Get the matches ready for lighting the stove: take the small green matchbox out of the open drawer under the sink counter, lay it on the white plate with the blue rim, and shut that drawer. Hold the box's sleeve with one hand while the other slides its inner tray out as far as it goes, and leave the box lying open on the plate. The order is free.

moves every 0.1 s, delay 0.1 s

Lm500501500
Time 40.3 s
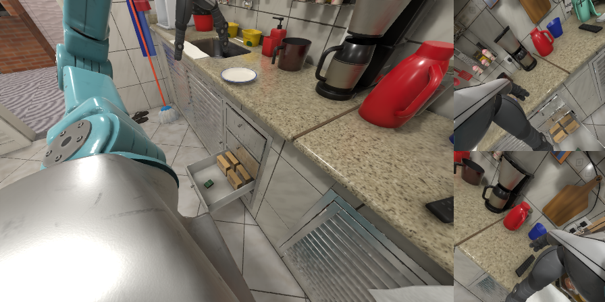C548 R570514285500600500586500550096t515488623i521606624m504606625e572487206 L489531352500600500414500449096t515512623i521394624m504394625e424539339

L500504501500499500500t500494501i500506501m500506500
L499510503500497500500t500489501i500511501m500512500
L498522507500494500500t500488501i500512501m500512500e488513492
L496536510499490499500t500493500i500505500m500501500e483520486
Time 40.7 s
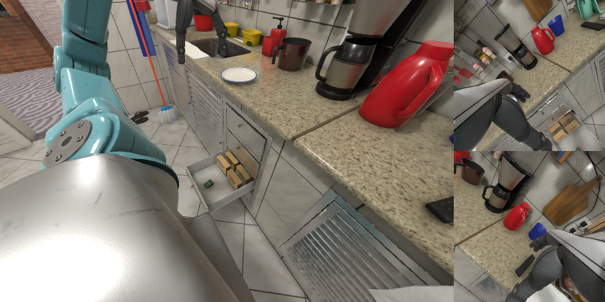C548 R570514285500600500586500550096t515488623i521606624m504606625e572487206 L489535353500600500416500446082t515502624i521405626m504405625e421541337

L496546513499487499500t500488501i500507501m500503500
L495552515499485499500t500498500i500502500m500503500
L495555516500484499500t500498500i500503500m500505500
Re500500500 L495555516500484499500t500500499i500498500m500501500e483521476
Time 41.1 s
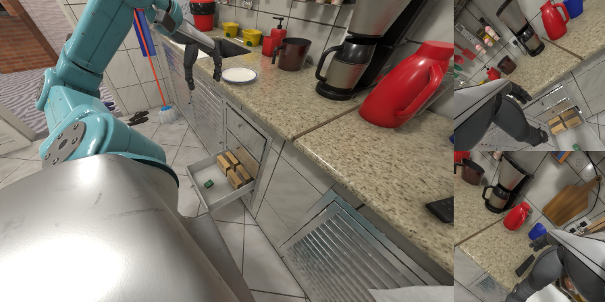C548 R570514285500600500586500550096t515488623i521606624m504606625e572487206 L487557359501600499429500429072t515496625i521410626m504408625e412550328

L494555515499484499500t500484499i500508500m500505500e487521478
L494556514499483499500t500501500i500501500m500502500e490522480
L494556513500482499500t500493500i500505500m500505500e492519482
L494555512500482499500t500508500i500497499m499500500e492513484
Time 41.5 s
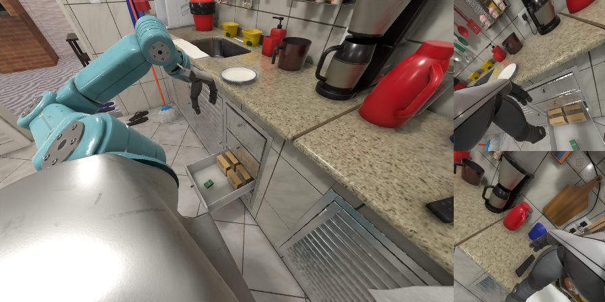C548 R570514285500600500586500550096t515488623i521606624m504606625e572487205 L484580365503600498449499414063t515490625i521413626m504411625e407559320

L493556510500481499500m500499500e494509487
L492555508500480499500e496507490
L492553506501480499500e498508493
L491551505501480499500e501508497
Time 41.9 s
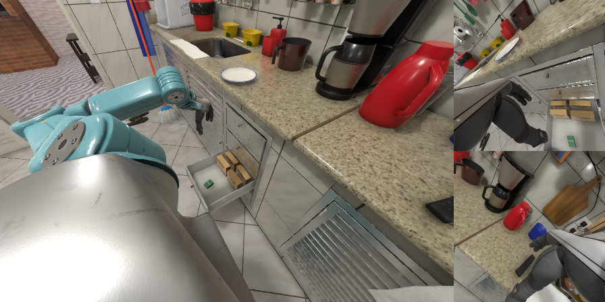C548 R570514285500600500586500550096t515488623i521606624m504606625e572487206 L481603369505600498474500403069t515495624i521411625m504410625e406562316

L492549503501480499500
L492547501501480499500
L492546500500480499500
L491546500500480499500
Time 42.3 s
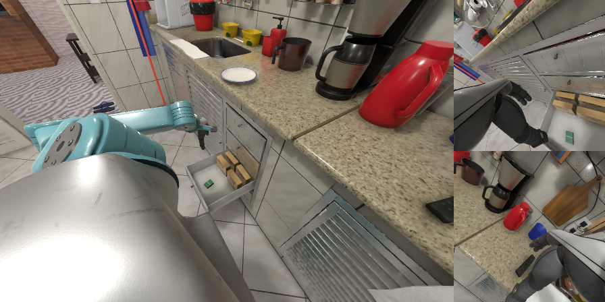C548 R570514285500600500586500550096t515488623i521606624m504606625e572487206 L478624369507600501503500400070t515495624i521411625m504410625e408568316

L491546500501480499500e511520501
L491546499501480499500
L491545499500480499500
L492545499500481499500
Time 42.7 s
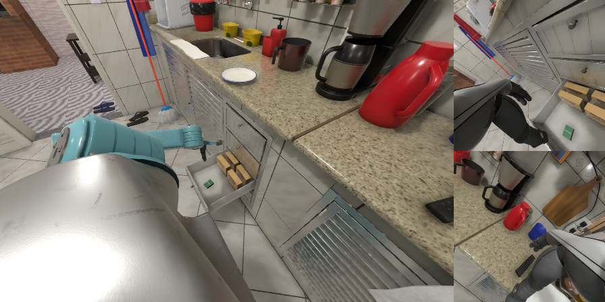C548 R570514285500600500586500550096t515488623i521606624m504606625e572487206 L474643369507600503532501405070t515495624i521411625m504410625e413578315

L492546499500481499500
L492546499500480499500e520531489
L492548499500481499500e522530489
L493550499501483499500e524529488
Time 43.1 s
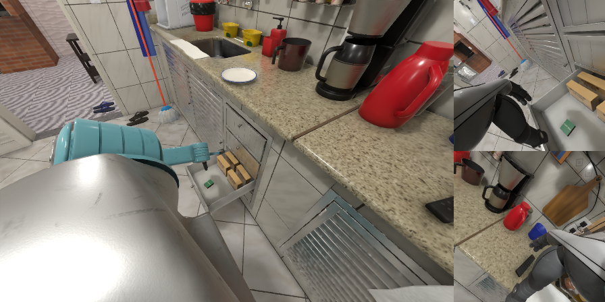C548 R570514285500600500586500550096t515488623i521606624m504606625e572487206 L471663369508600505558500418070t515495624i521411625m504410625e422592310

L495551499501487499500e525526489
L497549499e524521492
L499540499500498500500e519516495
L500527500
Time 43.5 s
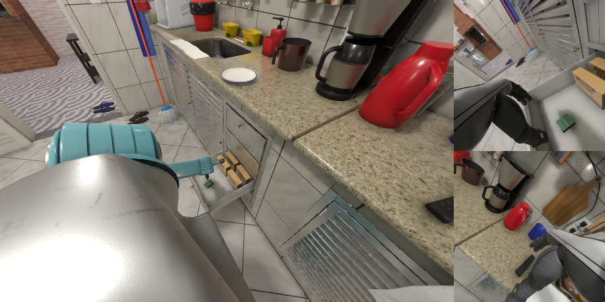C548 R570514285500600500586500550096t515488623i521606624m504606625e572487206 L470683369507599507567500426070t515495624i521411625m504410625e432601307

L500514500
hold
hold
hold
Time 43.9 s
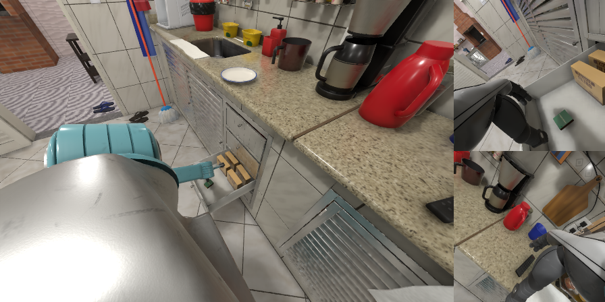C548 R570514285500600500586500550096t515488623i521606624m504606625e572487206 L470686369508599507567500426070t515495624i521411625m504410625e434602306

L500500501
R501504500 L499503500e503507493
R502511501e508515505 L499510500e508520482
R503520502500500501500e513525508 L499519499e514532474
R502527502499500501500e514529508 L500526500500500501500e519537473
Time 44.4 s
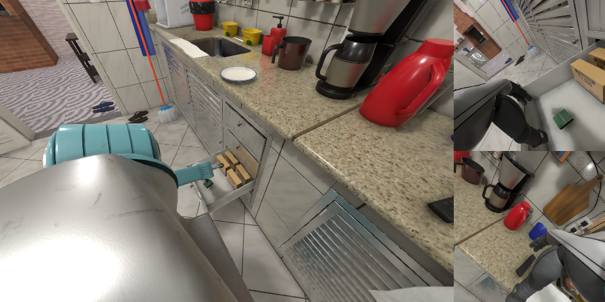C548 R569515284499600500586500550096t515488623i521606624m504606625e573489206 L468687368508600506567500426070t515495624i521411625m504410625e435606299

R501527500e513528507 L499526500e521536476
R499522499e511525506 L499523500e519532479
R499519499e509523506 L501520500e519530480
R498514499e506521506 L501515500501500499500e520530479
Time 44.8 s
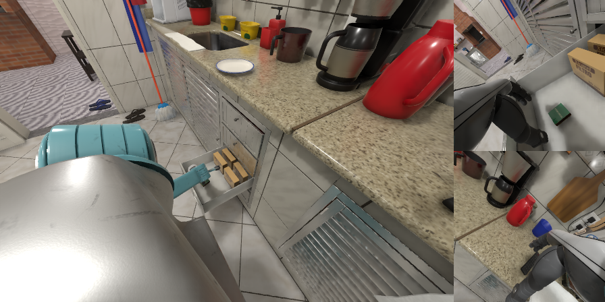C548 R565516281499600500586501550096t515488623i521606624m504606625e574491206 L463688365507600506567500426070t515495624i521411625m504410625e439610287

R497506499500500499500e503514504 L502507501e520523480
Le513511488
R498498499
hold
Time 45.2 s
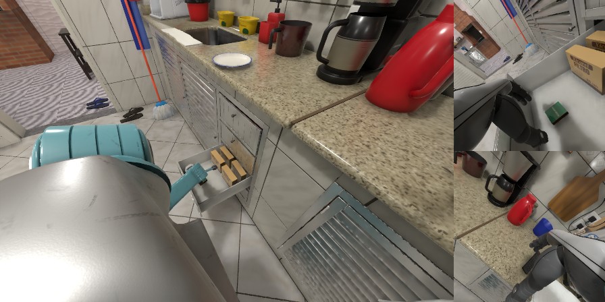C548 R562513280500600500586500550096t515488623i521606624m504606625e572490206 L462685364508599507567500426070t515495624i521411625m504410625e443612281

hold
hold
L502506503t500495500i500506500m500505500e500499508
L505512508e501499517
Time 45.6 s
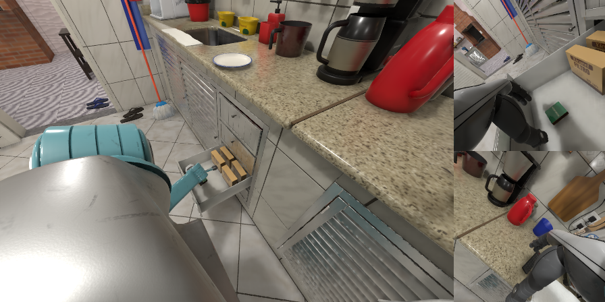C548 R562513280500600500586500550096t515488623i521606624m504606625e573490207 L462687365508599507567500426068t515495624i521412625m504411625e443612282

L508521515500499500500t500495500i500506500m500505500e512501524
L511529519t500495500i500505500m500505500e524503528
L510531516500499500500t500496500i500506500m500505500e527502526
L506529510t500496500m500505500
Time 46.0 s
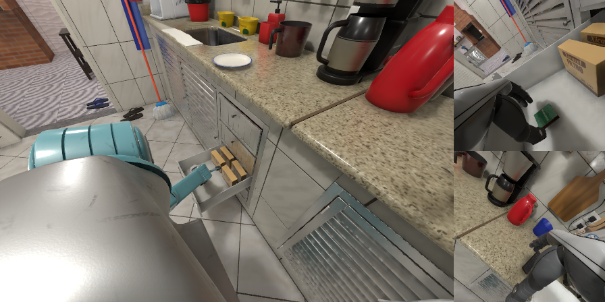C548 R562513280500600500586500550096t515488623i521606624m504606625e572490206 L466697371507599507568500427054t515488624i521420625m504418625e450613293

L503523504t500496500i500505500m500505500
L502516502t500496500i500505500m500505500
L501508501t500496500m500505500
L500503500t500496500i500504500m500505500
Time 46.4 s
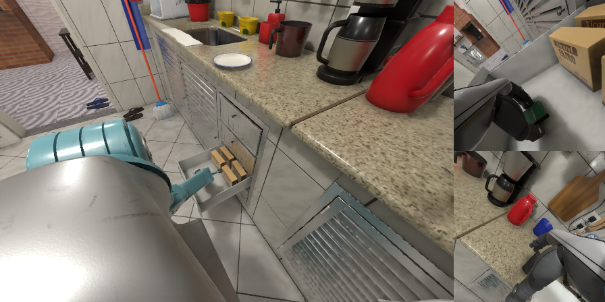C548 R562513280500600500586500550096t515488623i521606624m504606625e572490206 L467705373507599507568500427044t515484624i521426625m504424625e456613298

Lt500496500i500504500m500505500
Lt500496500i500504500m500505500
Lt500496500i500504500m500505500
Rm500492500 Lt500496500i500504500m500505500
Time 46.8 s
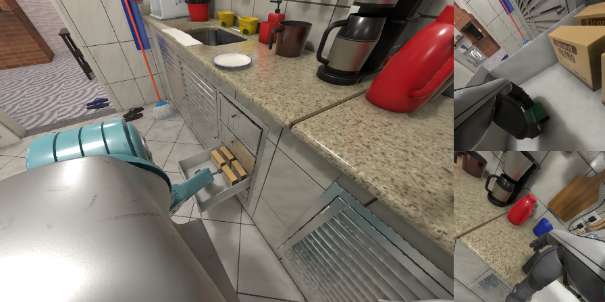C548 R562513280500600500586500550096t515488623i521606624m504606625e573490206 L467705373508599507568500427035t516480625i521430625m504430626e456613298

Rm500480501 Lt499500500i500504500m500501500
Rm500480501 Lt500494499i500502500m500502499
Rm499486502 Lt500488497i500505498m500503498
Rm500481497 Lt501482496i500508498m500505498
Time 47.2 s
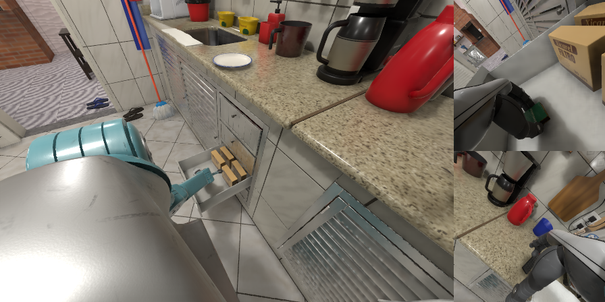C548 R562513280500600500586500550093t515488623i521606624m504586627e572490206 L467705373508599507568500427032t515479624i521432625m504431625e456613298

Rm501481496
Rm501481495 Li499510498m500507498
Rm501483493
Rm500483492
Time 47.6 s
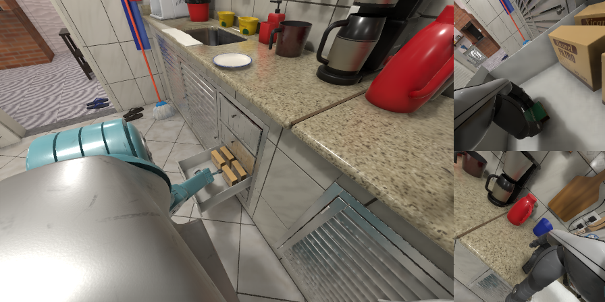C548 R562513280500600500586500550081t515488623i521606624m505562621e572490206 L467705372508599507568500427031t515478624i521432625m504431625e456613298

Rm500484491
Rm500485489
Rm501487488
Rm500488488
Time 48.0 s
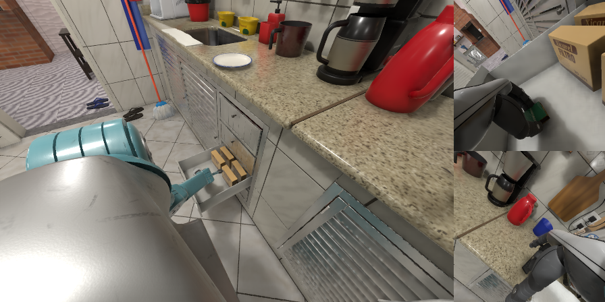C548 R562513280500600500586500550071t515488623i521606624m505542607e572490206 L467705373508599507568500427031t515478624i520432625m504431625e456613298

Rm500489487
R498502500500500501500m500491486 L500497500
R495505501500501504500m500492486e500500500 L500490500
R488511503500502508500m500495488e498498500 L500478500
